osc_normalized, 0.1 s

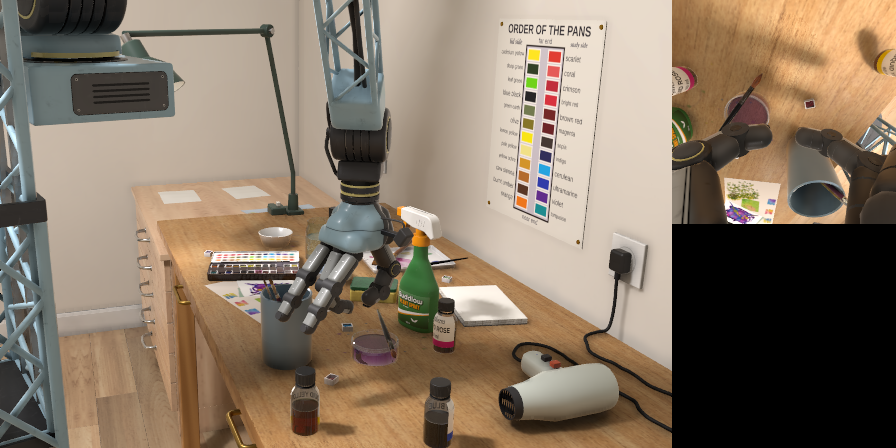R 394 -294 118, 0 0 -100, -99 -14 0, 24, tips 0 -25 158, 30 125 156, 0 22 160, -30 125 157. Base. Camera -241 -1180 566, 53 80 -27, 83 -55 1

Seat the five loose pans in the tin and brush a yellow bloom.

[-0.084, 0.003, -0.103, 0.000, 0.000, 0.000, 0.68, 0.000, 0.000, 0.000, 0.000, 0.000, 0.000, 0.000, 0.000, 0.000, 0.000, 0.000, 0.000, 0.000, 0.000, 0.000]
